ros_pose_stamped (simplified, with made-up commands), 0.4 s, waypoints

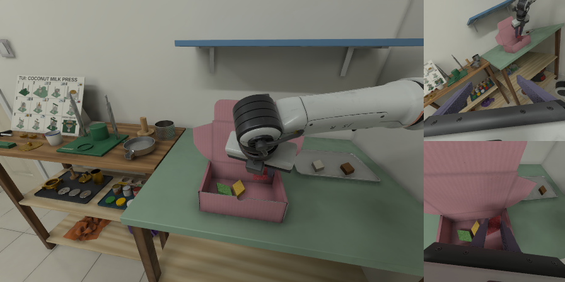R 486 -270 102, 46 -44 -77, -69 -73 0, 33. L 318 375 154, 66 -68 -33, -76 -59 -28, 128. Base. Head -17 28. Camera 157 -27 396, 84 -26 -47, -29 -96 0
right_pose: {position: {x: 0.4858, y: -0.2698, z: 0.1021}, orientation: {x: 0.874, y: -0.349, z: 0.315, w: 0.124}}
right_gripper: {position: 0.0334}
left_pose: {position: {x: 0.3183, y: 0.3751, z: 0.1540}, orientation: {x: 0.694, y: -0.428, z: 0.561, w: 0.143}}
left_gripper: {position: 0.1280}
base: {forward: 0.0000, left: 0.0000, turn_left: 0.000}
head: {pan: -0.296, tilt: 0.488}

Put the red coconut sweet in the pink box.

right_pose: {position: {x: 0.4857, y: -0.2698, z: 0.0418}, orientation: {x: 0.874, y: -0.348, z: 0.314, w: 0.125}}
right_gripper: {position: 0.0307}
left_pose: {position: {x: 0.3183, y: 0.3750, z: 0.1540}, orientation: {x: 0.694, y: -0.429, z: 0.561, w: 0.143}}
base: {forward: -0.0001, left: 0.0000, turn_left: 0.000}
